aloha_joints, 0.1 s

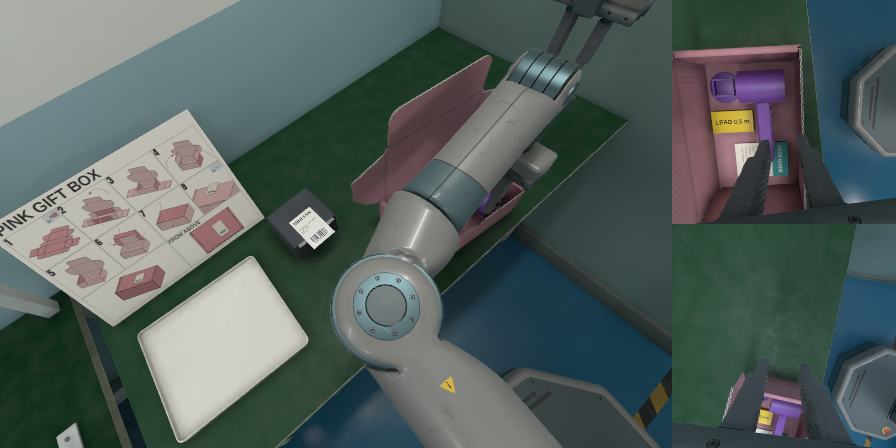R joints 105 32 -86 70 -82 105 -60, 714 -258 1001, 0 1 -100, -99 -16 0, 35. L joints 95 11 -86 85 94 -96 -7, 622 -25 887, 0 0 -100, -99 -15 0, 31. Torso joints 559. Base. Camera 440 338 1441, 46 -16 -87, -51 -85 -12
[1.656, 0.193, -1.493, 1.484, 1.643, -1.669, -0.117, 0.25, 1.828, 0.559, -1.509, 1.221, -1.428, 1.826, -1.041, 0.27, 0.559, 0.000, 0.000, 0.000]

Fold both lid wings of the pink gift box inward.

[1.667, 0.238, -1.482, 1.509, 1.655, -1.686, -0.144, 0.25, 1.829, 0.540, -1.509, 1.200, -1.427, 1.826, -1.034, 0.27, 0.559, 0.000, 0.000, -0.001]
